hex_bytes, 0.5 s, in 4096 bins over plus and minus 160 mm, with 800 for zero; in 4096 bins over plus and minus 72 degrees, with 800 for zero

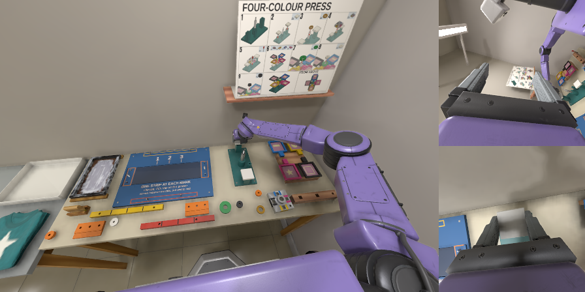R 114 608 582, -6 87 49, 99 0 12, 55. L -274 106 48, 94 -20 28, 20 98 3, 94. Base. Head -8 49. Camera 1540, 0 75 66, 100 0 0

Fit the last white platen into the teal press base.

7D27FD85380080080085A800800800800800800000800800800800800
